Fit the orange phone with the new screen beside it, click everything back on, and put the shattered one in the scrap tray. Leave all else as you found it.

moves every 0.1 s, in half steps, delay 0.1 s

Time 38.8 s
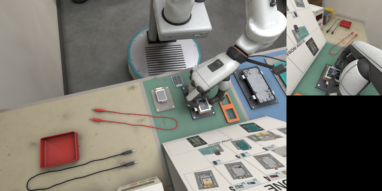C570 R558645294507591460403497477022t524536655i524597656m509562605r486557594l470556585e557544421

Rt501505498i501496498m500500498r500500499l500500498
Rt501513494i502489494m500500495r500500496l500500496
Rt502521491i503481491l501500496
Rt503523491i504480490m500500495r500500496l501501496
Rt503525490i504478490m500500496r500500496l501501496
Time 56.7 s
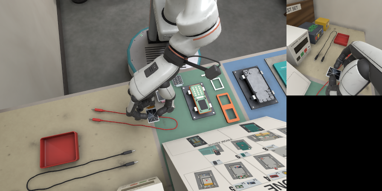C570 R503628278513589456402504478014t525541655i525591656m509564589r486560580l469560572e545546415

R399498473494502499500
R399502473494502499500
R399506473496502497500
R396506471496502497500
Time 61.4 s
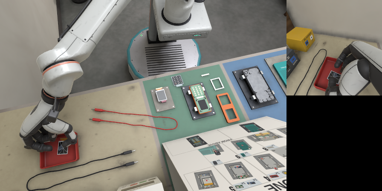C570 R433642258520584450403510479019t524538655i524595657m509562605r486558592l469557583e512573385

R590470551505498505500l501499501
R594478552505498505500
R596480552505498505500
R596482552508498503500
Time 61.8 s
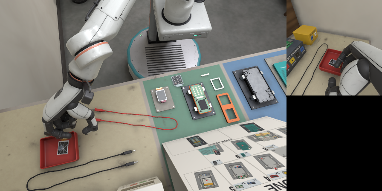C570 R454635269516586452402506479020t524537655i524596657m509562605r486557594l470556584e528555400

R596488554508500503500
R596494552508500503500
R600498553508498503500
R596502552508498503500
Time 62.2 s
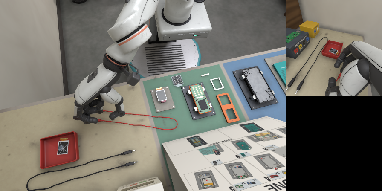C570 R472633279513588455402503479020t524537655i524596657m509562605r486557594l470556584e537548410

R598506555508498503500
R596512554506498503500
R598518553506498503500
R596520552508498503500
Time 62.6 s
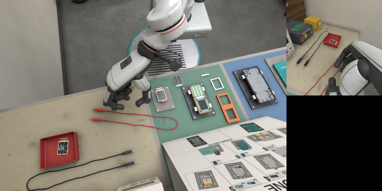C570 R493634290509590458402500478020t524537655i524596657m509562605r486557594l470556584e545544423

R594522552508498503500
R589522549506498501500
R578524543506498501500
R548530527
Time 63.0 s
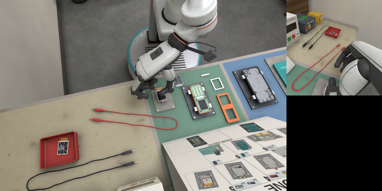C570 R513639302506592461403497478020t524537655i524596657m509562605r486557594l470556584e550542434

R518536511
R504526503
hold
hold
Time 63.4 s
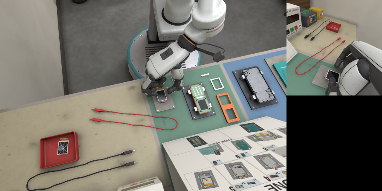C570 R520645305506592462403497477020t524537655i524596657m509562605r486557594l470556584e550542434

hold
hold
hold
R498500500
hold
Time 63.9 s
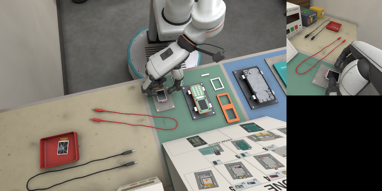C570 R520645305506593463403498477020t524537655i524596657m509562605r486557594l470556584e550542434

hold
R498498502
hold
R500500502
R500510502
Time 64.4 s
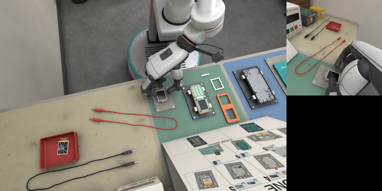C570 R519645305506593463403498477020t524537655i524596657m509562605r486557594l470556584e550542434

R500520502
R500520502
R500514502500500502500
R500508502
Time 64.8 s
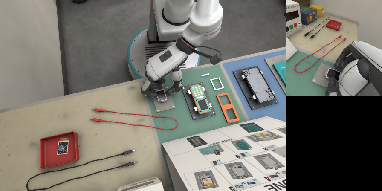C570 R520648305507593463403498477020t524537655i524596657m509562605r486557594l470556584e550542432

hold
hold
Rt500503500i500497500
Rt500509500i501491500
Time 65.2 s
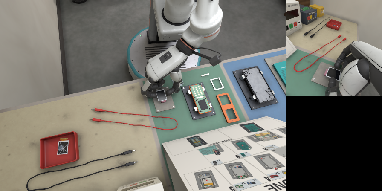C570 R520650305506593463403497477019t524538655i524595657m509562605r486557594l470556584e550542432

Rt500505500i501495500
Rt500502499i500498499m500500498r500500498l500500499
Rt500503498i500497497m500499495r500500496l501500496
Rr500500496
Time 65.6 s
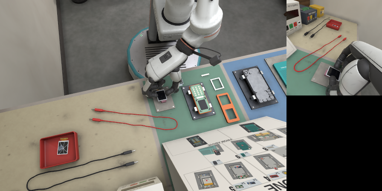C570 R520649305506593463403497477013t524542655i524591657m509562604r486557593l470556583e550542432

Ri501496498m500500495r500500496l501501496
Rt501504499m500500495r500500496l501501496
Rr500500496
Rm500500496r500501496l500501497
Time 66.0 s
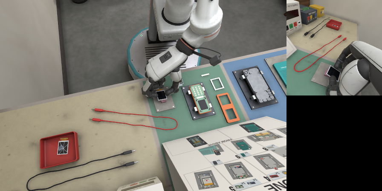C570 R519649305506593463403497477013t525542655i525591656m509561597r486557587l470557578e550542432

Rm500500496r500501496l500501497
R500496500
R500482500m500501496r499501497l500501497
R504464501
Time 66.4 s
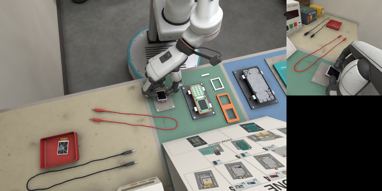C570 R519648305506593463403497477013t525542655i525591656m509561592r486557583l470558574e550542432

R523452496502500500500r499502498l500501498
R547448488504498501500t499504498m500502498r500502498l500501499
R573460479506496501500
R593476472506496501500r500502499
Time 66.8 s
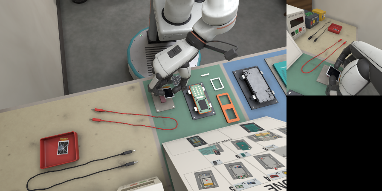C570 R527638303505593464403496476014t525542655i525591656m509563589r486559580l469559572e550542435

R601494470506496501500
R603504470506496501500
R594514475506496501500
R579520478506496501500
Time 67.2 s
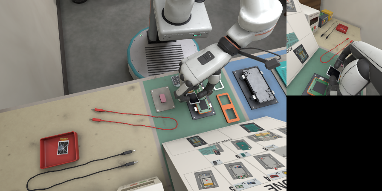C570 R548638297504595468403495474014t524542654i525591656m509564589r486561580l469560572e553543426

R552524485
R521526494
R504516499
R500504502
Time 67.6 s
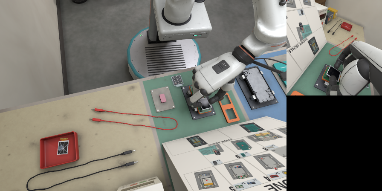C570 R558643294503596471404495473014t524542654i525591656m509564589r486561580l469560572e557545418

hold
hold
R498498500504498499500
R500500500510498502500
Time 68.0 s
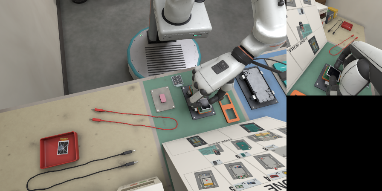C570 R558643295504596471404496473014t524542654i525591656m509564589r486561580l469560572e557545418

R500500500518498503500
R500500500522498504500
R498500498519496506500
R500500498517496505500
